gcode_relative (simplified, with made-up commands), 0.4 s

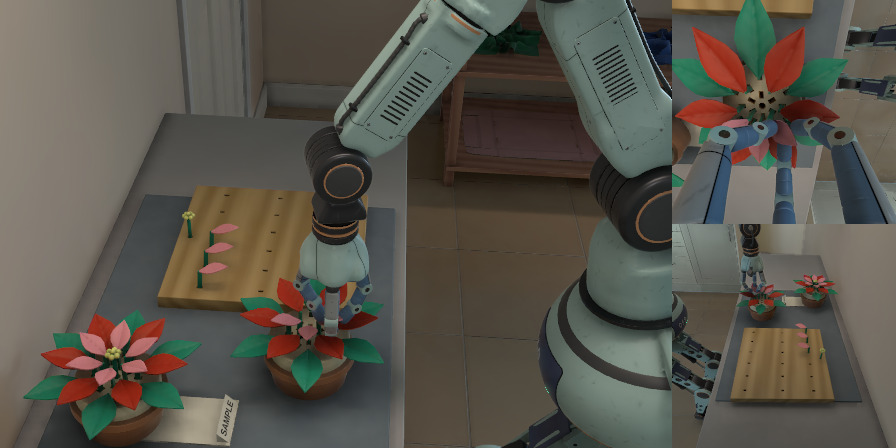R 374 83 136, 1 -1 -100, -88 47 -1, 18, tips 0 -17 145, 15 9 145, -14 8 145. Base. Camera 318 1021 976, 5 -81 -59, -100 -7 2

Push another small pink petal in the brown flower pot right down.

G91 G1 X-1.8 Y0.5 Z-3.6 A-1.1 B-2.1 C0.0 S16.0
M100 (thumb) 0.0 -0.3 1.0
M100 (index) -1.4 -0.2 -0.9
M100 (middle) 0.5 -0.3 -0.9
